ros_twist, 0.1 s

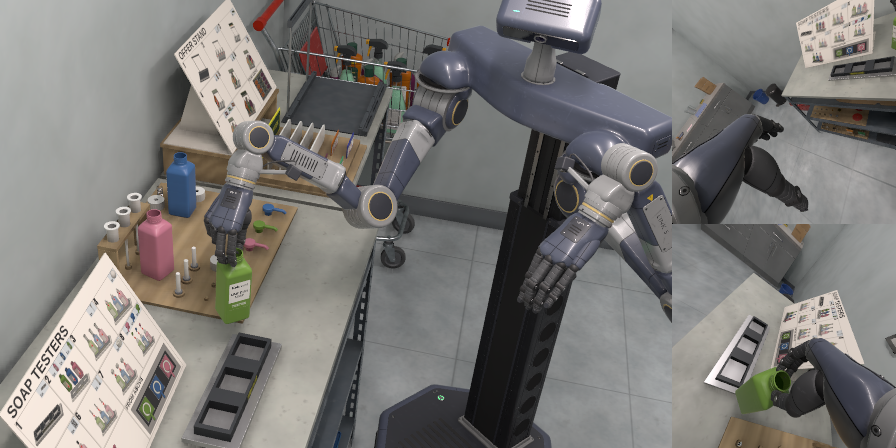R 639 -184 224, 1 0 -100, 85 53 1, 24, tips 15 26 124, 23 66 126, 6 64 125, -10 43 56, -22 42 51. L 349 351 380, 0 0 -100, -100 0 0, 96, tips 15 12 123, 21 -106 124, 4 -106 125, -13 -107 122, -28 -104 102. Base. Camera 1378 1012 1286, -53 -63 -57, -79 60 6

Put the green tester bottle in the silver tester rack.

right_twist: {linear: {x: -0.011, y: -0.009, z: 0.005}, angular: {x: 0.00, y: 0.00, z: 0.00}}
right_gripper: {position: 0.010}
right_thumb: {thumb_x: 0.000, thumb_y: 0.000, thumb_z: 0.000}
right_index: {index_x: 0.000, index_y: 0.000, index_z: 0.000}
right_middle: {middle_x: 0.000, middle_y: 0.000, middle_z: 0.000}
right_ring: {ring_x: 0.000, ring_y: 0.000, ring_z: 0.000}
right_little: {little_x: 0.000, little_y: 0.000, little_z: 0.000}
left_twist: {linear: {x: -0.013, y: -0.012, z: 0.007}, angular: {x: 0.00, y: 0.00, z: 0.00}}
left_gripper: {position: 0.096}
left_thumb: {thumb_x: 0.000, thumb_y: 0.000, thumb_z: 0.000}
left_index: {index_x: 0.000, index_y: 0.000, index_z: 0.000}
left_middle: {middle_x: 0.000, middle_y: 0.000, middle_z: 0.000}
left_ring: {ring_x: 0.000, ring_y: 0.000, ring_z: 0.000}
left_little: {little_x: 0.000, little_y: 0.000, little_z: 0.000}
cmd_vel: {linear: {x: 0.041, y: 0.024}, angular: {z: 0.00}}
